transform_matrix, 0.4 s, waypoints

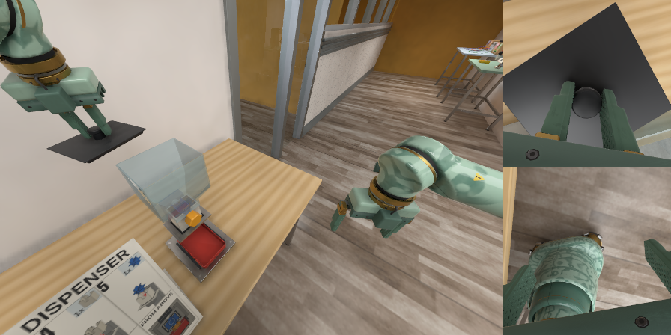R 421 -221 223, 0 0 -100, 0 -100 0, 110. L 453 406 426, 21 13 -97, 52 -86 0, 26. Base. Camera 171 13 610, 75 11 -66, 15 -99 0
right matrix: 1.000 0.000 -0.002 0.421 0.000 -1.000 -0.001 -0.221 -0.002 0.001 -1.000 0.223; gripper: 0.110
left matrix: 0.829 0.518 0.209 0.453 0.503 -0.855 0.127 0.406 0.244 0.000 -0.970 0.426; gripper: 0.026
base: 0.000 0.000 0.000

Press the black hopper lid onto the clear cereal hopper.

right matrix: 1.000 -0.001 -0.001 0.421 -0.001 -1.000 0.000 -0.221 -0.001 0.000 -1.000 0.223
left matrix: 0.910 0.345 0.231 0.443 0.335 -0.939 0.082 0.305 0.245 0.003 -0.969 0.440; gripper: 0.000
